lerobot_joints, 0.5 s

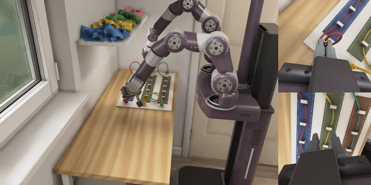R joints 10 13 25 102 -24 34 80, 435 -310 130, 9 -25 -96, -94 -33 0, 30. L joints -7 19 56 74 91 35 -134, 522 3 62, 35 -62 -70, -87 -49 -1, 8. Torso joints 653. Base. Camera 271 1200 713, 13 -88 -46, -99 -15 0
{"right_j1.pos": 10.5, "right_j2.pos": 13.3, "right_j3.pos": 25.2, "right_j4.pos": 102.2, "right_j5.pos": -24.4, "right_j6.pos": 34.0, "right_j7.pos": 80.0, "right_grip.pos": 31, "left_j1.pos": -7.1, "left_j2.pos": 19.5, "left_j3.pos": 55.8, "left_j4.pos": 73.7, "left_j5.pos": 90.6, "left_j6.pos": 34.8, "left_j7.pos": -134.2, "left_grip.pos": 8, "t1.pos": 653.1, "forward.pos": 0.0, "left.pos": 0.0, "turn_left.pos": 0.0}

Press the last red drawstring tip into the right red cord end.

{"right_j1.pos": 10.4, "right_j2.pos": 13.5, "right_j3.pos": 25.1, "right_j4.pos": 101.9, "right_j5.pos": -24.3, "right_j6.pos": 34.1, "right_j7.pos": 79.9, "right_grip.pos": 32, "left_j1.pos": -7.3, "left_j2.pos": 20.5, "left_j3.pos": 55.7, "left_j4.pos": 73.0, "left_j5.pos": 90.4, "left_j6.pos": 34.6, "left_j7.pos": -134.0, "left_grip.pos": 0, "t1.pos": 652.7, "forward.pos": -0.1, "left.pos": -0.1, "turn_left.pos": 0.0}
